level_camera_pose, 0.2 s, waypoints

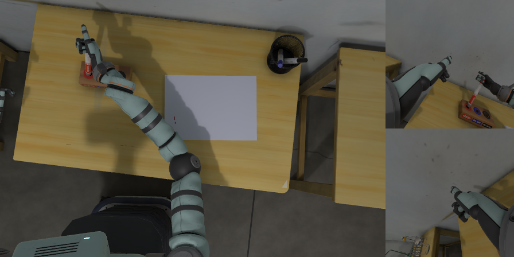R -356 1198 348, -97 -11 23, 16 41 90, 0, tips 46 84 65, 19 40 48, 4 39 46. L -476 1186 177, 82 37 44, 44 8 -89, 0, tips 54 -80 67, 20 -68 88, 4 -70 94. Base. Camera 1398, 0 100 9, 100 0 0
R411799337403489523516541590000t500500500i500500500m500500500 L381797294582537544544508411000t500500500i500500500m500500500 B500500500

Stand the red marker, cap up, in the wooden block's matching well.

Ri500504498m500505498 L381796294i499500500
